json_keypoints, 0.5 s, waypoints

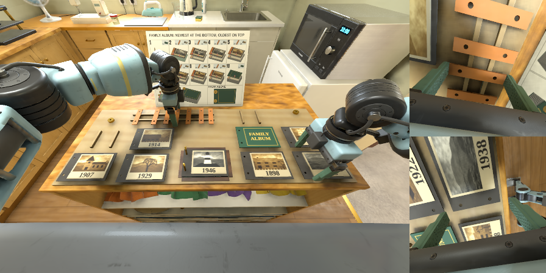R 388 -318 63, -2 -1 -100, -100 -2 2, 106. L 620 123 30, 0 -1 -100, 100 1 0, 96. Base. Head 0 52. Camera 184 0 436, 62 0 -79, 0 -100 0
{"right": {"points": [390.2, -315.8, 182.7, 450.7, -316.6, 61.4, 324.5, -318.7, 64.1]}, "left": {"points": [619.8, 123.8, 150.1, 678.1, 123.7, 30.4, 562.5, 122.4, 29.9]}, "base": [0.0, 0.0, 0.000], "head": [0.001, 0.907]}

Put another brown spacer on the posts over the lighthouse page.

{"left": {"points": [610.1, 121.1, 173.4, 665.4, 121.1, 53.7, 555.8, 119.8, 53.2]}, "base": [-0.1, 0.1, 0.000], "head": [-0.001, 0.905]}
